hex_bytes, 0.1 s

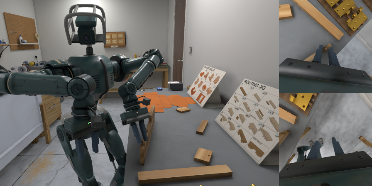R -163 323 485, -1 100 -1, -65 -1 -76, 40. L 5 370 640, 28 86 -41, -82 0 -57, 20. Base. Camera 472, 0 27 96, 100 2 0

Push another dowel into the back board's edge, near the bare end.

800800800800800800A268267F67C58097EE805D0E800800800
